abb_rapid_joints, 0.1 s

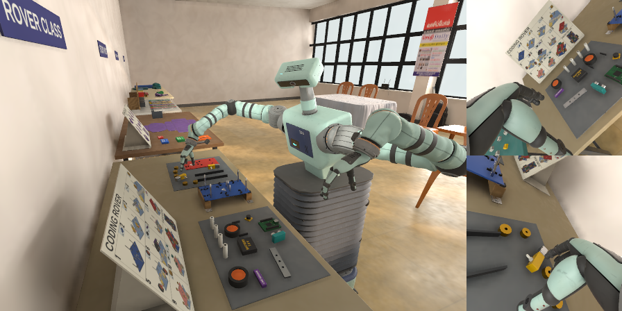R joints 90 79 -86 92 111 -41 4, 620 -284 51, 0 1 -100, 81 58 0, 53, tips 13 -5 104, 13 85 105, 5 36 62. L joints -46 72 87 128 126 -92 42, 326 464 231, 0 0 -100, -100 0 0, 81, tips 13 10 103, 18 -89 104, 3 -90 105. Torso joints 135. Base. Camera 793 921 560, -31 -88 -35, -94 34 -1
T_ROB_R: MoveAbsJ [90.3,78.6,-85.7,91.7,111.5,-40.7,4.1], vmax, fine, tool0;
T_ROB_R: g_MoveTo 53.3;
T_ROB_R: Set_thumb [12.9,-5.4,104.3];
T_ROB_R: Set_index [13.3,84.7,105.0];
T_ROB_R: Set_middle [4.9,36.4,62.3];
T_ROB_L: MoveAbsJ [-46.1,71.9,87.3,128.4,125.8,-92.3,42.2], vmax, fine, tool0;
T_ROB_L: g_MoveTo 80.6;
T_ROB_L: Set_thumb [12.7,10.3,103.3];
T_ROB_L: Set_index [17.8,-89.0,104.3];
T_ROB_L: Set_middle [3.5,-89.5,105.3];
Set_torso [135.1];
Set_base [0.0,0.0,0.0];

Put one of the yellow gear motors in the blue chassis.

T_ROB_R: MoveAbsJ [91.4,74.0,-85.6,87.1,111.4,-41.9,5.5], vmax, fine, tool0;
T_ROB_R: g_MoveTo 53.1;
T_ROB_R: Set_thumb [12.8,-5.3,104.3];
T_ROB_R: Set_index [13.2,84.8,104.9];
T_ROB_R: Set_middle [4.9,36.4,62.2];
T_ROB_L: MoveAbsJ [-46.1,71.9,87.2,128.3,125.8,-92.2,42.2], vmax, fine, tool0;
Set_base [0.0,0.1,0.0];
